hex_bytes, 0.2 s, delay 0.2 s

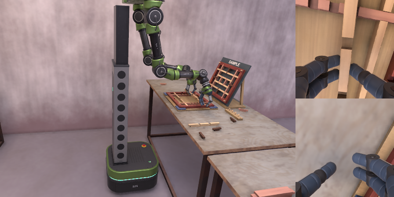R 487 603 1573, 0 100 0, -65 0 76, 23, tips 0 -21 145, 12 19 147, -12 19 147. L 436 618 1885, 4 100 4, 95 -5 29, 9, tips 0 13 145, 12 -13 146, -12 -13 147. Base. Camera 677, 2 34 94, 100 -5 0

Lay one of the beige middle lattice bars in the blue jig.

800800800800800800D0F8008008008008008008008008007F780B83F800800800FFF80080E810800800800800800800800800800
